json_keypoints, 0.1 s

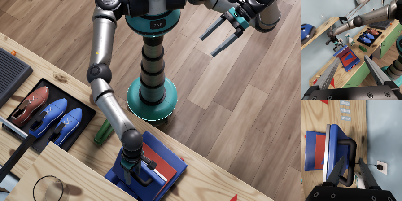R 643 -222 1175, 36 -11 -92, 56 -77 31, 45. L 304 126 1450, 28 -77 -57, -94 -11 -31, 80. Camera 804 -188 2329, -36 8 -93, 21 98 0
{"right": {"points": [599.2, -208.2, 1286.2, 624.6, -196.7, 1165.0, 661.0, -246.6, 1185.3]}, "left": {"points": [270.6, 218.4, 1518.1, 257.0, 119.9, 1434.5, 351.4, 131.2, 1465.5]}}

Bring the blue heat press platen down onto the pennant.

{"right": {"points": [599.0, -208.5, 1286.3, 635.7, -212.3, 1171.4, 649.7, -231.5, 1179.2]}, "left": {"points": [270.7, 218.3, 1518.1, 257.0, 119.8, 1434.4, 351.4, 131.1, 1465.4]}}
